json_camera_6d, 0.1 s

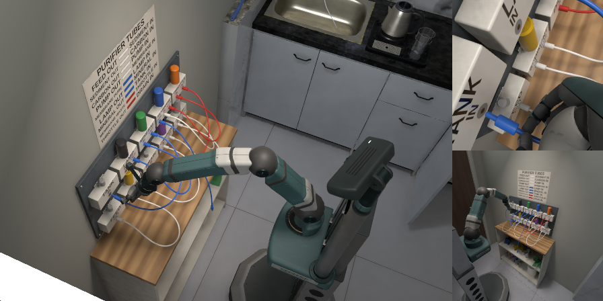R -381 195 1619, -76 64 13, 14 -3 99, 0, tips 17 38 107, 19 53 108, 7 45 62. Base. Camera 2517, 6 -59 -80
{"arm": {"position": [-0.381, 0.195, 1.619], "rotation": [-0.638, -0.767, 0.071, 0.142, -0.027, 0.990], "gripper": 0.000, "thumb": [0.017, 0.038, 0.107], "index": [0.019, 0.053, 0.108], "middle": [0.007, 0.045, 0.062]}, "base": [0.000, 0.000, 0.000]}

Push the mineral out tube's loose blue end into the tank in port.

{"arm": {"position": [-0.387, 0.193, 1.621], "rotation": [-0.638, -0.767, 0.072, 0.141, -0.025, 0.990], "gripper": 0.000, "thumb": [0.019, 0.052, 0.099], "index": [0.022, 0.040, 0.100], "middle": [0.007, 0.044, 0.063]}, "base": [0.000, 0.000, 0.000]}
